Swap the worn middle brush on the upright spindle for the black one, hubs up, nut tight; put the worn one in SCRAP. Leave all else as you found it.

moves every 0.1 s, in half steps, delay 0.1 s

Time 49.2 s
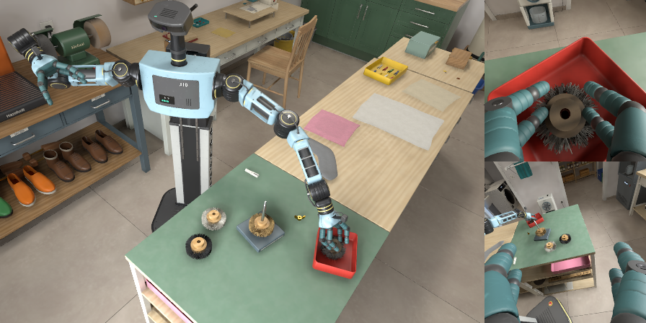C543 R364661505571545446432524431112t519434631i519566631m481566631r481434631e319696583 L610772438541574447421500439039t519529631i519474631m481470631r481530631e559707534

Lm500496500r500504500
hold
L499496503
L499492503i500499500
L497478502498502501500r500499500
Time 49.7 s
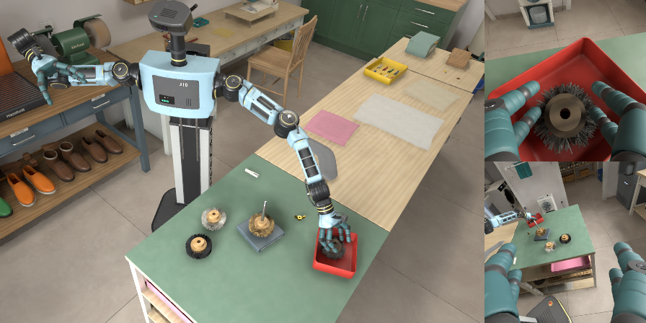C543 R364661505571545446432524431112t519434631i519566631m481566631r481434631e319696583 L610772438541574447421500439061t519539632i519462631m481460631r481540631e559707534

L495456503498504501500
L478434501500510500500
L450414502503516501500
L417412500503524501500
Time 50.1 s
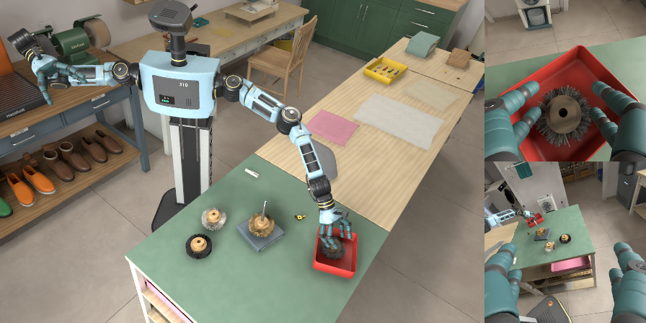C543 R364661505571545446432524431112t519434631i519566631m481566631r481434631e319696583 L608765438539574446419500441061t519539632i519461631m481460631r481539631e562705537

L392418501502528503500
L377434500502528503500
L370446500504528502500
L365456498504530502500
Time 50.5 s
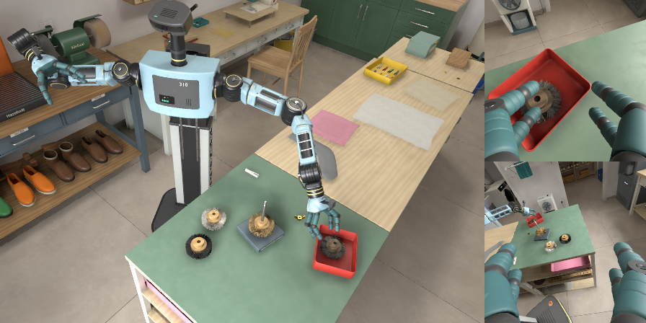C543 R364661505571545446432524431112t519434631i519566631m481566631r481434631e319696583 L590752437530575442411500454061t519539632i519461631m481460631r481539631e567699544

L361462500504530502500
L358470500504530502500
L358474500504530502500
L358480500504530502500
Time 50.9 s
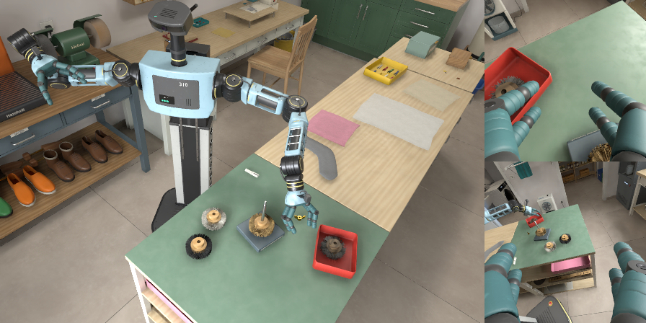C543 R364661505571545446432524431112t519434631i519566631m481566631r481434631e319696583 L567746437520577439405500470061t519539632i519461631m481460631r481539631e568697546

L357484498504530502500e488498472
L357490498503528501500
L357492498503528501500
L358498500503528501500
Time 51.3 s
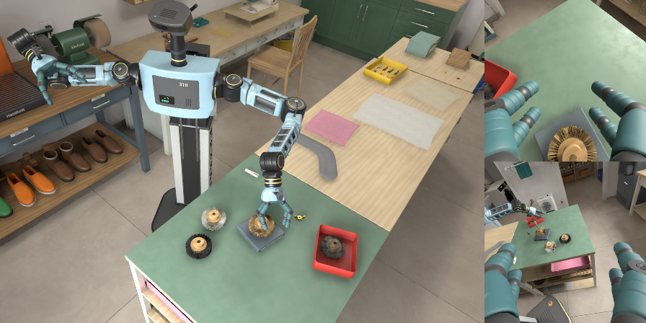C543 R364661505571544446432524431112t519434631i519566631m481566631r481434631e319696583 L546743436510578438401500484061t519539632i519461631m481460631r481539631e566697542

L358502500504530502500
L361508500504530502500
L361514500503530501500
L363522499503528501500
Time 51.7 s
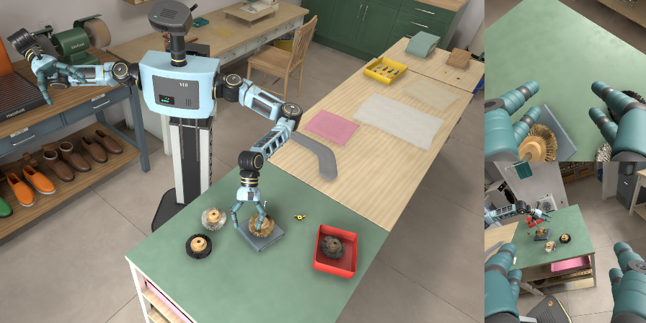C543 R363661505571544446432524431112t519434631i519566631m481566631r481434631e319696583 L518744435498579439400500503061t519539632i519461631m481460631r481539631e561699535

L363528499503528501500
L367538499503528501500
L372550499503528501500
L383566499503528501500e440526454
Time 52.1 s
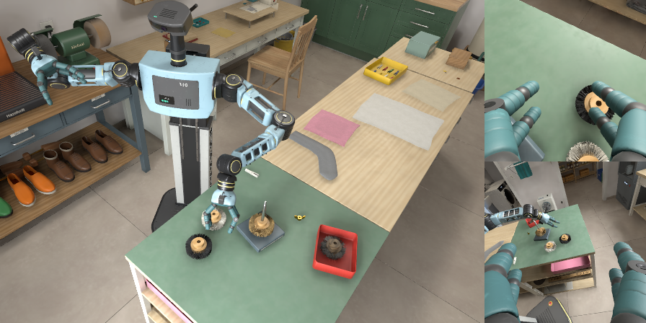C543 R363661505571545446432524431112t519434631i519566631m481566631r481434631e319696583 L498748435490580441401500517061t519539632i519461631m481460631r481539631e553703525

L398584500503528501500
L424588501502526499500
L455582503502522499500
L480560502500514500500
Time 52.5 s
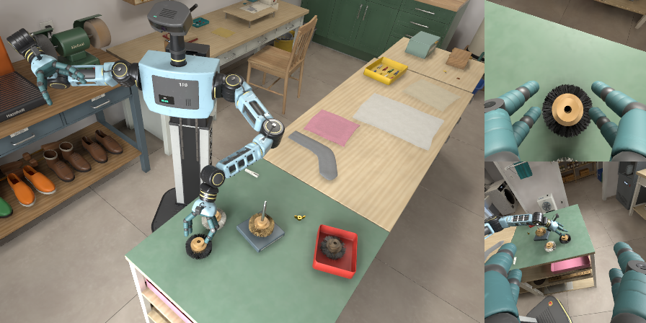C543 R363661505571544446432524431112t519434631i519566631m481566631r481434631e319696583 L478763434480582446406500534061t519539632i519461631m481460631r481539631e543708518

L497534502
hold
L504502502
hold
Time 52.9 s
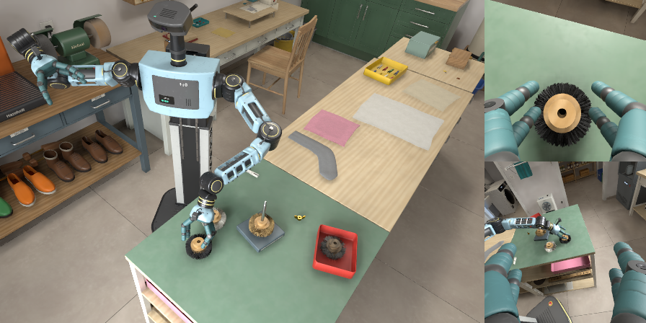C543 R363661505571544446432524431112t519434631i519566631m481566631r481434631e319696583 L476769434478582447408500538061t519539632i519461631m481460631r481539631e541711518

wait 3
L504500502
hold
L504500502
hold
hold
L504508500t500489500i500512500m500512500r500488500
L509518499
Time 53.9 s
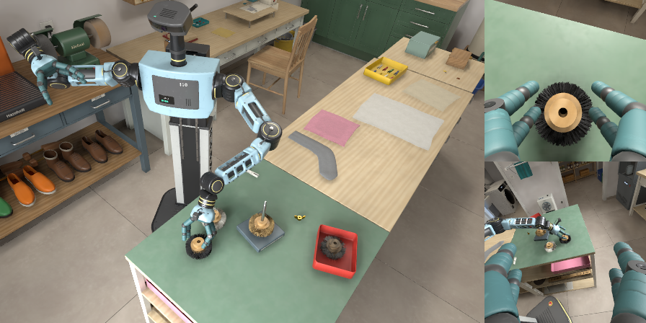C543 R363661505571544446432524431112t519434631i519566631m481566631r481434631e319696583 L477769434478582447408500538061t519539632i519461631m481460631r481539631e542711518

L507522500t500488500i500512500m500512500r500488500
L505520501t500487500i500512500m500513500r500488500
L501512502t500491500
Lt500497498i500506498m500506498r500494498
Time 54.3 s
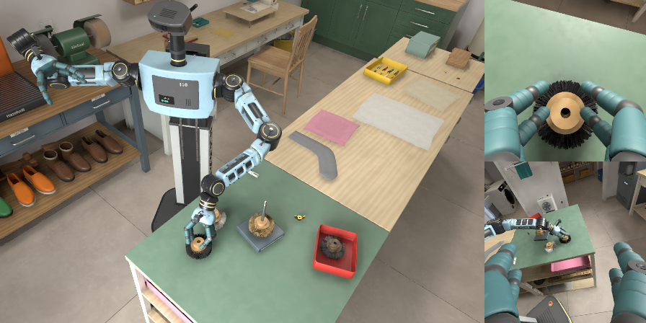C543 R363661505571544446432524431112t519434631i519566631m481566631r481434631e319696583 L477772434478582447408500538033t519524632i519475631m481474632r481526631e541712518

L501504502t500495497i500510496m500512495r500487495
Lt500491495i500516493m500520492r500480492
Lm500521492r500479492
Lt500495498r500480493
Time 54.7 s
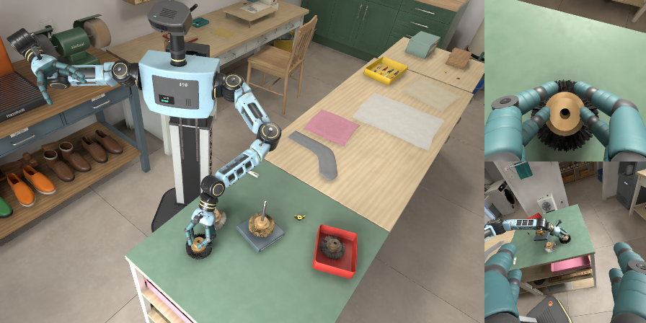C543 R363661505571544446432524431112t519434631i519566631m481566631r481434631e319696583 L477773434478582447408500538012t519515629i519487628m481476631r481524631e541712518

Li500503499m500520493
hold
Li500499501
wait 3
L504476502500496500500
L509450504500492500500
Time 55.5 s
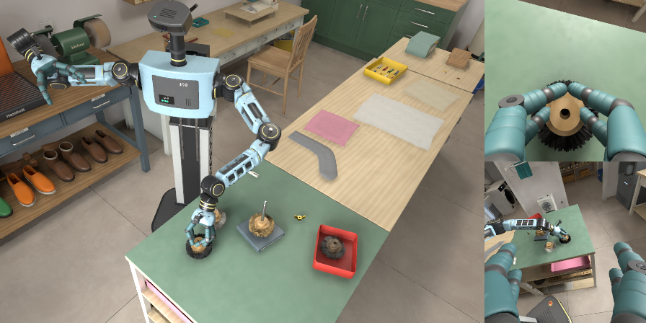C543 R363661505571544446432524431112t519434631i519566631m481566631r481434631e319696583 L477773434478582447408500538000t519511627i519494625m481476631r481524631e541712518

L524412509500484500500
L541392515500476500500
L560382523500472500500
L574384528500470500500
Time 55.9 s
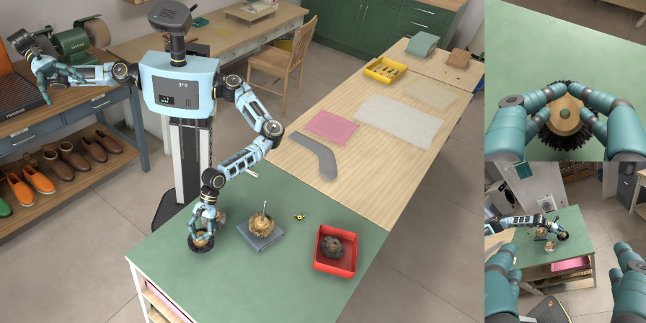C543 R363661505571544446432524431112t519434631i519566631m481566631r481434631e319696583 L481762435482582445405500531000t519511627i519494625m481476631r481524631e544708519

L585390531500470500500
L594396533500470500500
L599404535500470500500
L605408536500468500500
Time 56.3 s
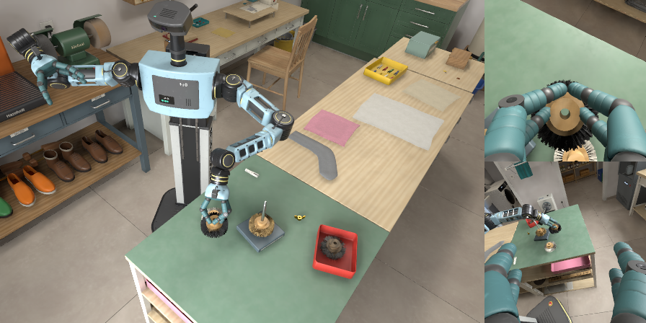C543 R363661505571544446432524431112t519434631i519566631m481566631r481434631e319696583 L494744440492582443401500514000t519511627i519494625m481476631r481524631e553701525

L610414538502468499500
L613420538502468499500
L618428540502470499500
L619438541500470500500
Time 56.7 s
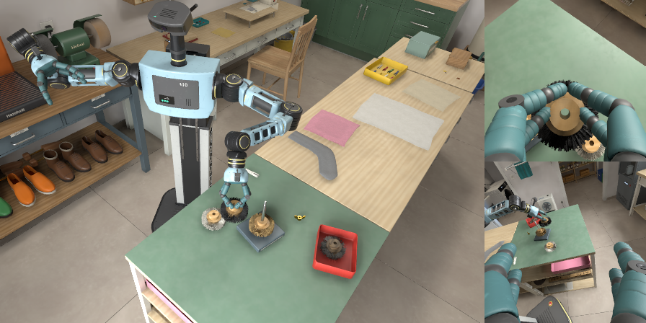C543 R363661505571544446432524431112t519434631i519566631m481566631r481434631e319696583 L512729445502582442400500496000t519511627i519494625m481476631r481524631e561696534

L620454543500470500500
L612472541500472500500
L585500531502478499500
L556520520502484499500
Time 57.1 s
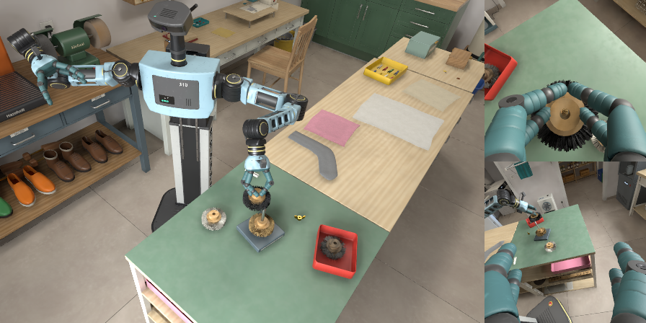C543 R363661505571544446432524431112t519434631i519566631m481566631r481434631e319696583 L532721452512582443402500479000t519511627i519494625m481476631r481524631e568693545

L527524510500490500500
L510514506500494500500
L502504503
hold
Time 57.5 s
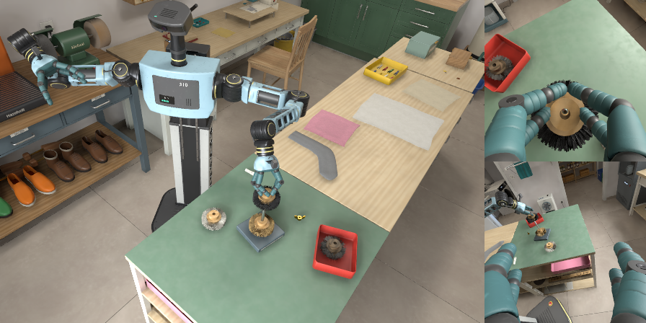C543 R364661505571544446432524431112t519434631i519566631m481566631r481434631e319696583 L539724455516582445404500472000t519511627i519494625m481476631r481524631e569692550

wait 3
L499498503
hold
hold
L499498503
hold
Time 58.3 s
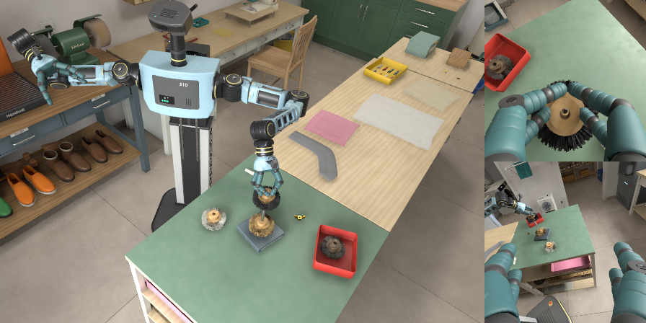C543 R363661505571544446432524431112t519434631i519566631m481566631r481434631e319696583 L539724455516582445404500472000t519511627i519494625m481476631r481524631e569692550

L499500503
L499510503
L499524503
L499534503
L499538503
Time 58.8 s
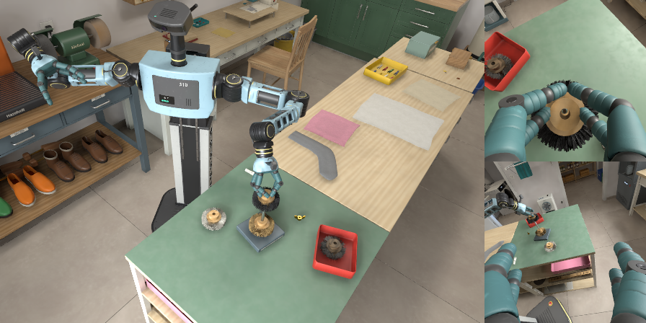C543 R363661505571544446432524431112t519434631i519566631m481566631r481434631e319696583 L539726455516582445404500472000t519511627i519494625m481476631r481524631e569693550

L499544503
L499552503
L499568503
L499582503
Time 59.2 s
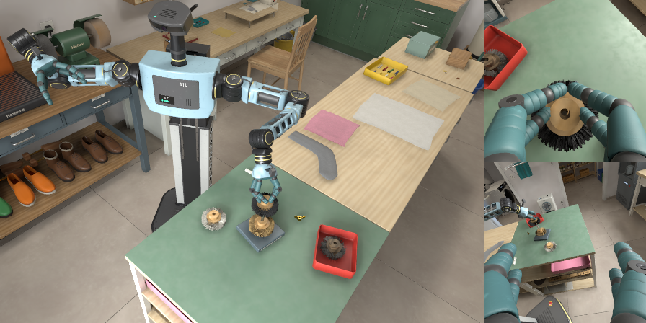C543 R363661505571544446432524431112t519434631i519566631m481566631r481434631e319696583 L539734455516582445404500472000t519511627i519494625m481476631r481524631e570694550

L499586503
L500580504
L500560504
L499542503
